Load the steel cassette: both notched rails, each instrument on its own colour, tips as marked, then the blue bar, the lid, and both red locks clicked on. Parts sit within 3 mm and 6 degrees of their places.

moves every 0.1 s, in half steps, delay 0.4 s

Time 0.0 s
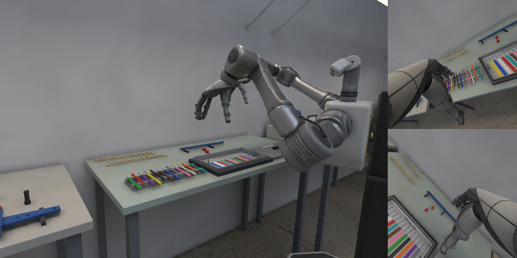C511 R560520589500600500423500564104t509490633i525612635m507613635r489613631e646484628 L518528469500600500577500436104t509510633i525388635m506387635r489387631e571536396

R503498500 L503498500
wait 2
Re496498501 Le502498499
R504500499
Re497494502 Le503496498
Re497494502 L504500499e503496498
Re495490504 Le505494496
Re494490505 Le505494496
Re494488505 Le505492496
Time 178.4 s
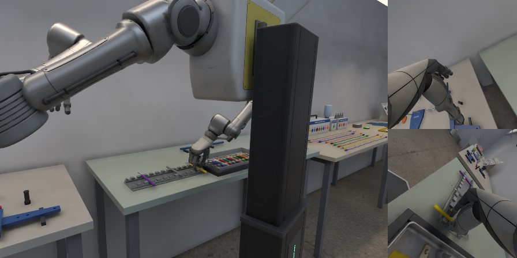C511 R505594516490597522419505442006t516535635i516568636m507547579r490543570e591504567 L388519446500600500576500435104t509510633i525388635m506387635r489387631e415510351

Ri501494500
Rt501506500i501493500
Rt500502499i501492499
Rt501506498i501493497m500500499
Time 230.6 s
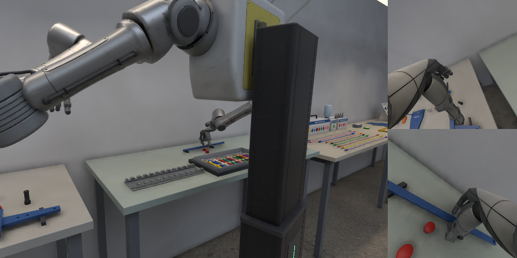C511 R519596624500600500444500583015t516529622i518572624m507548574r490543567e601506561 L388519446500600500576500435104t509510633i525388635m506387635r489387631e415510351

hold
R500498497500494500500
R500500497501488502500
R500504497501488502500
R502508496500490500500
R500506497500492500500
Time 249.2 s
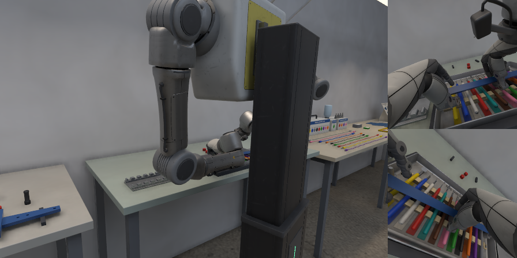C511 R555594551512599492449513585000t519547622i520555623m507549567r489546560e639498531 L529585529513583554561536430019t515474634i516424635m507453580r489457571e483555415

Rt500507497 L500498497502500503500
Rt500507497 L500498497507502505500
Rt500507497 L500496497508502507500
Rt500507497 L502498496507502505500
Rt500507497 L503498498505500503500
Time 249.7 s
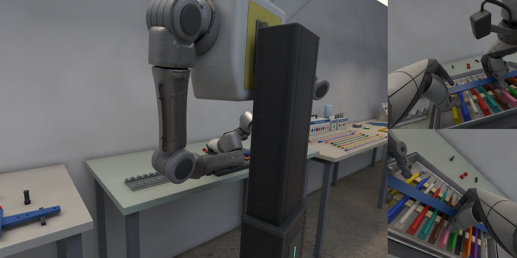C511 R555594551512599492449513585000t519547622i520555623m507549567r489546560e639498531 L529585529513583554561536430019t515474634i516424635m507453580r489457571e483555416

Rt500507497
Rt500507497
Rt500507497 Li500501500
Rt500507497 Lt501496500i500504500
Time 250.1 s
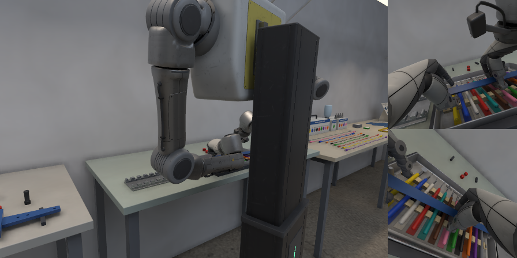C511 R555594551512599492449513585000t519547622i520555623m507549567r489546560e639498531 L530584529511581558559542431019t515474634i516424635m507453580r489457571e482555416

Rt500507497 Li500505500
Rt500507497 Lt501496500i500505500
Rt500507497 Lt501497500i500505500
Rt500507497 Lt500497500i500505500
Rt500507497 Lt500497500i500505500
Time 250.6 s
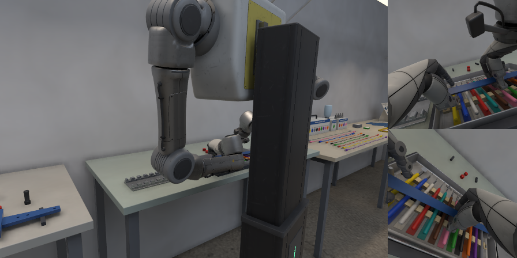C511 R555594551512599492449513585000t519547622i520555623m507549567r489546560e639498531 L530584529510581558559543431016t515472634i516426635m507453580r489457571e482555416

Rt500507497 Lt500497500i500505500
Rt500507497 Lt501497500i501506500
Rt500507497 Lt500496500i500501499
Rt500507497 Lt500496499i501505498
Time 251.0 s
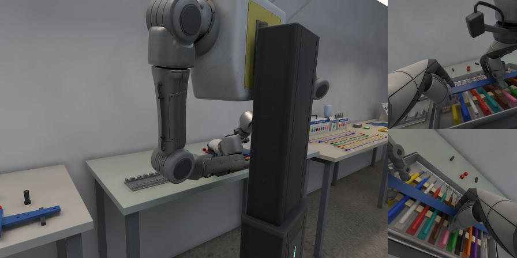C511 R555594551512599492449513585000t519547622i520555623m507549567r489546560e639498531 L530584529510581558559542431009t515468634i517433636m507453580r489457571e482555416

Rt500507497 Lt501491497i502510496m500500497r500500497
Rt500507497 Lt501487496i503516495
Rt500507497 Lt501487496i502515495m500500496r500500497
Rt500507497 Lt501488496m500500497r500500497
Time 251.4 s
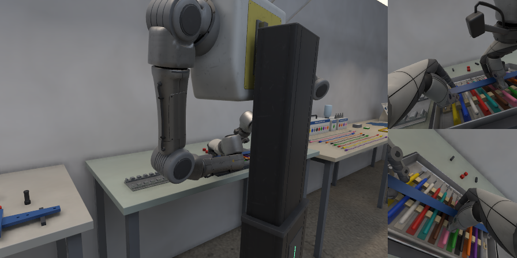C511 R555594551512599492449513585000t519547622i520555623m507549567r489546560e639498531 L530584529510581558559542431006t516466634i517435636m507453580r489457571e482555416

Rt500507497 Lt501487496m500500497r500500497
Rt500507497 Lt501487496m500500497r500500497
Rt500507497 Lt501487496m500500497r500499497
Rt500507497 Lt501487496m500500497r500499497e485496517
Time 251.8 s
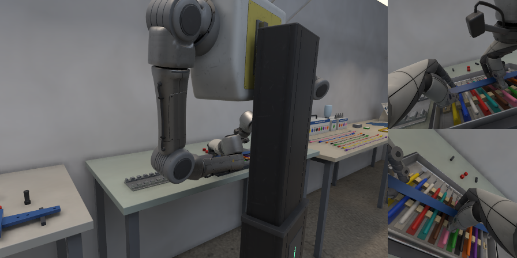C511 R555594551512599492449513585000t519547622i520555623m507549567r489546560e639498531 L530584529510581558559542431005t516466634i517437635m507453576r489456568e482555416

Rt500507497 Lt501487496m500500497r500499497e464490536
Rt500507497 Lt501487496m500500497r500499497e454484549
Rt500507497 Lt501487496m500500497e455480553
Rt500504499i501496498 Lt501487496m500499497r500499499e464480548
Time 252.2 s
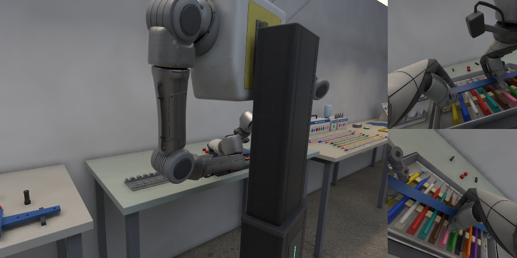C511 R555594551512599492449513585000t519547622i520555623m507549567r489546560e639498531 L530584529510581558559542431005t516466634i517437635m507452573r489456564e482555416

R499498498501498502500t500501500i500499500 L500496497498500501500t501487496r500499499e476486534
R499498498501496502500t500499500i500501500 L500494497t501487496e489492521
R499498498503494500500 L500492497497500502500t501487496
R499498498504492502500t500499500i500501500 L500490497494500499500t501487496
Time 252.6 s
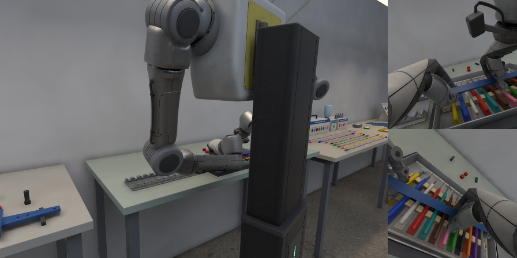C511 R555594551512599492449513585000t519547622i520555623m507549567r489546560e639498531 L530584529510580559559543432005t516466634i517437635m507452569r489455561e474552424

R497496500504490502500t500498500i500502500 L499488498490500497500t501487496
R497496500502488503500t499495500i499505500 L499488498488500494500t501487496
R497498500504486505500t499492500i499509500m500499505r500498505 L497490500484498490500t501487496
R497498500505486503500t498489500i498511500m500498508r500497507 L497492500483496485500t501487496
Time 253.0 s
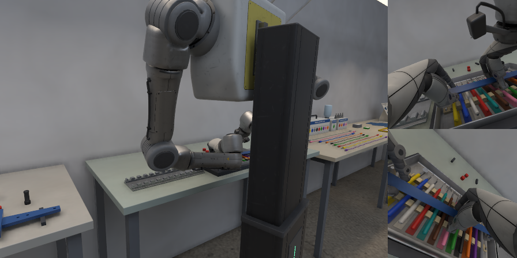C511 R555594552512599494446512584000t519545622i520556624m507549567r489546560e640498531 L530584529509581557559542431005t516466634i517437635m507451568r489454560e470550429

R497498500505486503500t498489500i499511500m499499509r500498508 L498494501482496484500t501487496
R496496498502488503500t499491500i499509500m499500506r500499506 L498496501482496484500t501487496e508498504
R497498500502490503500m499501505r500500504 L497496500481496482500t501487496e501494512
R497498500502492503500m500500505 L497496500482496484500t501487496e490490523
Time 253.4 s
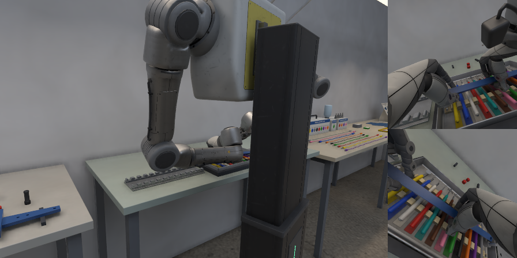C511 R554594552510599497439508579001t518538622i519563624m507548570r489545563e640496531 L529582529514586549562532428005t516466634i517437635m507451568r489454560e471550429

R499498498501494502500m500500503 L497496500482496484500t501487496e482486532
R500498497501496502500m500500502r500500501 L498496501484496487500t501487496e480484533
R500496497501498504500 L497496500487498490500t501487496e484484528
R500494497498500507500 L499498498489498493500t501487496e487488523
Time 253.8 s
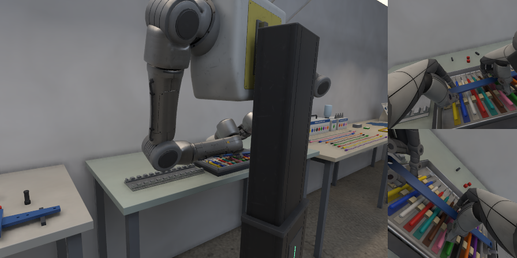C511 R553593553508600501432505574017t516528622i518574624m506548578r489543570e641495531 L529582529524589538567514427005t516466634i517437635m507451568r489454560e472550429

R502492499496502511500 Le489488519
R502490499494500515500
R504488499494500518500m500500499
R504488499494500518500
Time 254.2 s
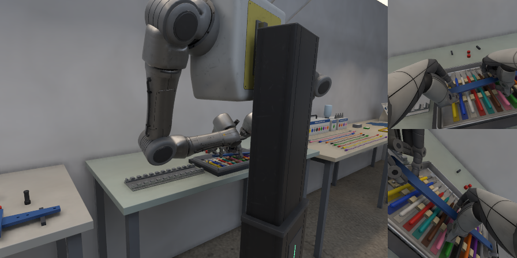C511 R553593553506600501431503572017t516528622i518574624m506547581r489543571e641494530 L529582529531590529569500428005t516466634i517437635m507451568r489454560e468547435

R503490498494500518500
R503492498494500515500
R503492498496500511500
hold
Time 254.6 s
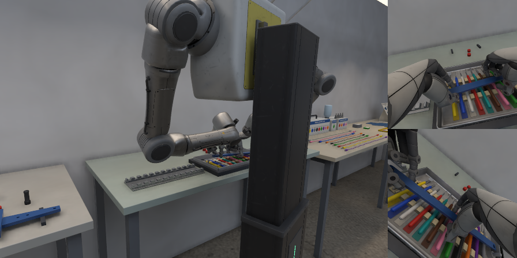C511 R553591553495600497431499572017t516528622i518574624m506547580r489543571e644492527 L529582529532591528569498428005t516466634i517437635m507451568r489454560e466546437

R500496497500500503500
hold
L500498497499500498500
hold
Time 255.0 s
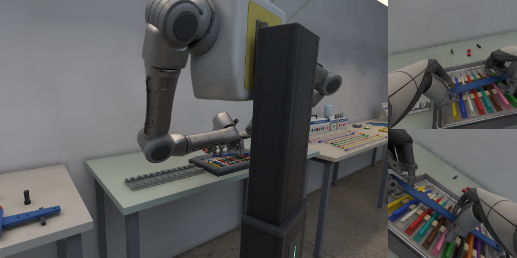C511 R554590553486599492431496572017t516528622i518574624m506547580r489543571e647492521 L529582529532591528569498428005t516466634i517437635m507451568r489454560e466546437

hold
hold
hold
hold
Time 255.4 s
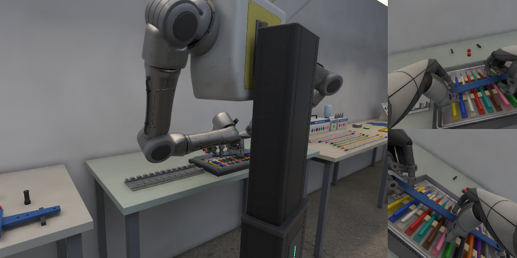C511 R553590553485599492431495572017t516528622i518574624m506547580r489543571e648492521 L529582529532591528569497428005t516466634i517437635m507451568r489454560e466546437

R499498496
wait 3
Rt500503500i500497500
Rt501505500i501495500
Rt501505500i501495500
Rt501505500i501495500
Rt501505500i500495500
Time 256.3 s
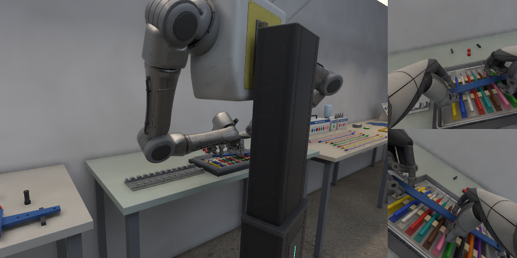C511 R553590553485599492431495572017t516528622i518574624m506547580r489543571e648492520 L529582529532591528569497428005t516466634i517437635m507451568r489454560e466546437

Rt501505500i500495500
Rt501505500i500497500 Lt501487496i502513496
Rt500502499i500497498
Rt500504498i501494497m500500498r500500498
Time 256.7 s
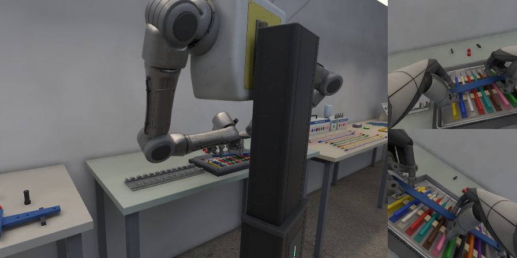C511 R553590553485599492431495572008t517534622i519568624m506547580r489543571e648492520 L529582529532591528569497428005t516466634i517437635m507451568r489454560e466546437

Rt500507497i501491496m500500496r500500497
Rt500507498r500500497
Rt500508498m500500497r500500497
Rt500508498m500500497r500500497
